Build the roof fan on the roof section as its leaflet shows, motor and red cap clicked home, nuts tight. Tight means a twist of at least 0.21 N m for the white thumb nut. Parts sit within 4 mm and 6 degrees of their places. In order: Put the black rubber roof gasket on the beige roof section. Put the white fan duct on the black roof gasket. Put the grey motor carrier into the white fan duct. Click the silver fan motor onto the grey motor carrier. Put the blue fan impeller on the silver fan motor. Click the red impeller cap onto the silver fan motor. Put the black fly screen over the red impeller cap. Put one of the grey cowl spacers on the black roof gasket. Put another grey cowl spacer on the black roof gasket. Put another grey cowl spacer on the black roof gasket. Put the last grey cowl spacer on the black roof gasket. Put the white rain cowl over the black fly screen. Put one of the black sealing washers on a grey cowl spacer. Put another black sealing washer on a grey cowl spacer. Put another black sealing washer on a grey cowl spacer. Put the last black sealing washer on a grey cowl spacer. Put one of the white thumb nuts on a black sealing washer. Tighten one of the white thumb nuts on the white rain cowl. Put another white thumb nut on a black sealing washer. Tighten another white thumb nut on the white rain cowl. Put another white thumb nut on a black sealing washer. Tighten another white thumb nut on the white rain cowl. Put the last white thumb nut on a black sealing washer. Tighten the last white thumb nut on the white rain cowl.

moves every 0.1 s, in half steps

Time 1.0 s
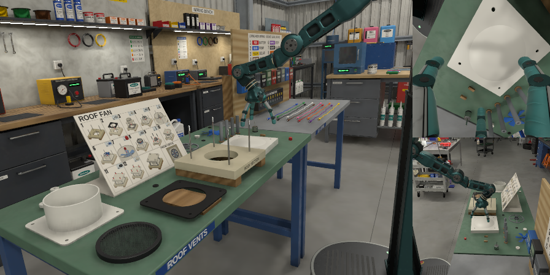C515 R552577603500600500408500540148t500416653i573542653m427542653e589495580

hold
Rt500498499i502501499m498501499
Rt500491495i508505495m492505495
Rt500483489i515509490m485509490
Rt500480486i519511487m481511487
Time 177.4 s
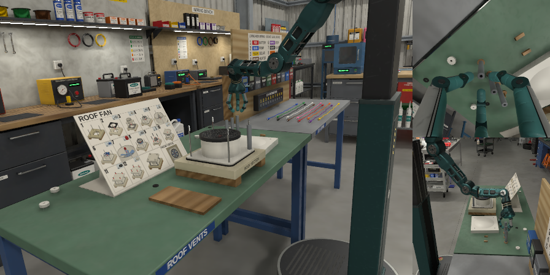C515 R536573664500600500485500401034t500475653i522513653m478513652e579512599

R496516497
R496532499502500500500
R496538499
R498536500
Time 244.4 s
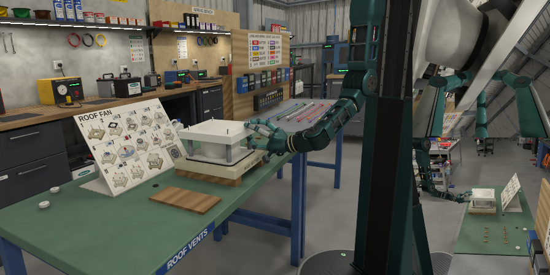C515 R534566521422464551530407480043t500470653i526515653m474515653e630530515

R507504495t500496500i503502500m497502500
R507500495t500493500i506504500m494504500
R509500494t500497500i503502500m497502500
R509500494t500494500i506503500m494503500
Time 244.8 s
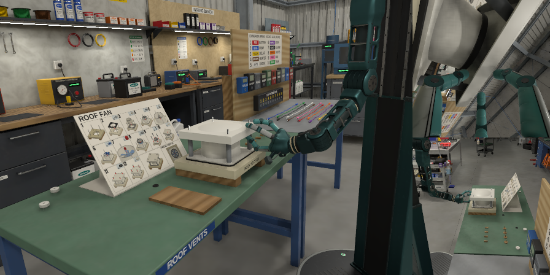C515 R536567520422464551530407480055t500464653i531518653m469518653e630530516

R514500490t500497500i503502500m497502500
R523500486t500496500i504502500m496502500
R535500478
R546500470
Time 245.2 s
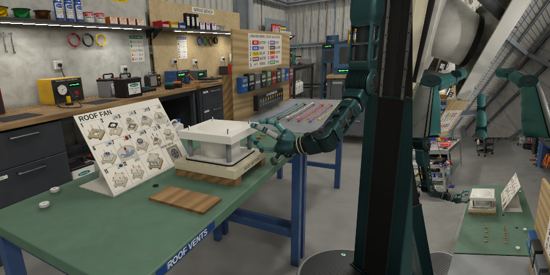C515 R541567517422464551530407480064t500460653i535520653m465520653e632530517

R546500472
R535498478
R521498486
R509500496
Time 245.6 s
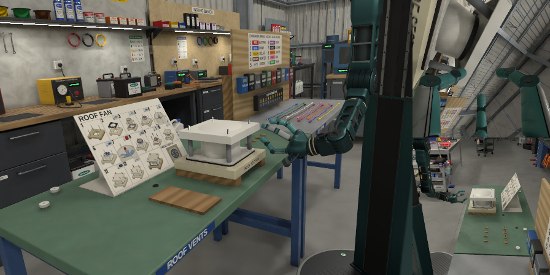C515 R549567511422464551530407480065t500459653i535520653m465520653e633530519

hold
hold
hold
R493498493504494499500t500506500i495497500m506497500
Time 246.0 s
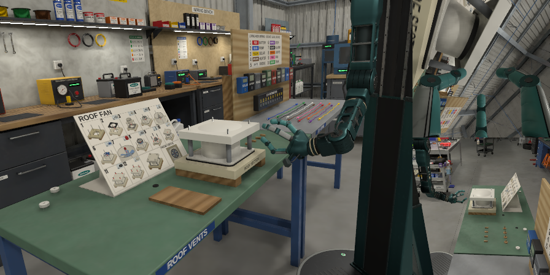C515 R549567512422464551530407480065t500459653i535520653m465520653e633530519

R487498483509486496500t500512500i490494500m510494500
R480496476512480492500t500512500i489494500m511494500
R473496471514476490500t500513500i489494500m511493500
R469494468516472491500t500513500i489493500m511493500
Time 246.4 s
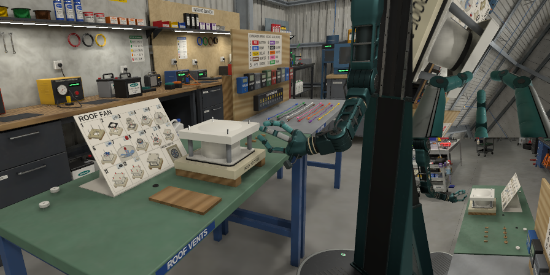C515 R544566505413465534528407476037t500474653i524514653m477513653e634530520

R470494464518470491500t500513500i489493500m512493500
R473494460518470491500t500513499i488493499m512493499
R473494458518468491500t500504498i494497497m506497497
R475494459520468491500t500512494i484491491m516491491
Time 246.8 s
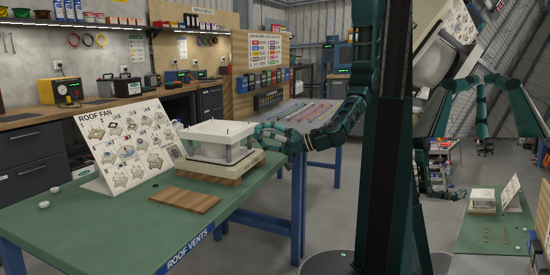C515 R537564496406468507528409470010t500487651i512507651m489507651e637529522

R475494459520470491500t500502500i497498500m503498500
R477494457520470491500t500507497i492495496m508495496
R480494456520470491500t500507497i491495495m509495495
R482494454520470493500t500498501i503501501m498501501
